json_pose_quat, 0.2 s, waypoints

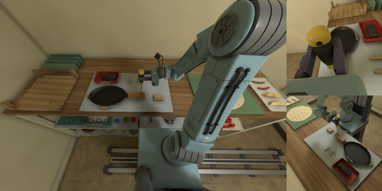R 396 200 224, -6 100 -3, 100 6 0, 32. Camera 11 185 590, 55 1 -83, 1 -100 0
{"arm": {"position": [0.396, 0.200, 0.224], "rotation": [0.509, -0.491, -0.522, -0.476], "gripper": 0.032}}

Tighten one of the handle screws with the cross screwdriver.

{"arm": {"position": [0.396, 0.198, 0.222], "rotation": [0.481, -0.520, -0.494, -0.504], "gripper": 0.000}}
